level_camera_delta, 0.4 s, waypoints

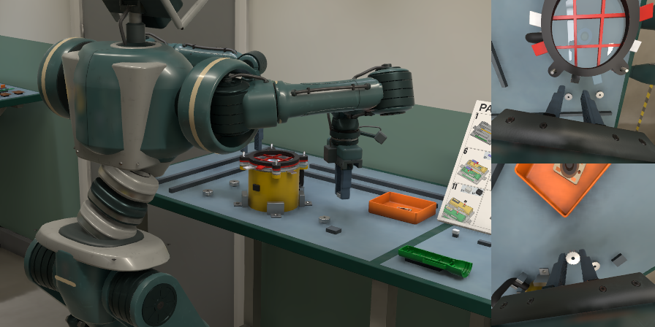R 232 600 1831, 0 100 1, 26 1 -97, 24. L 18 534 1987, 0 100 1, -84 0 -54, 31. Base. Camera 659, 0 28 96, 100 -1 0

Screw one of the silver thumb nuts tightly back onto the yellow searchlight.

R500462500499420500476 L478466503500541501506 B500500500
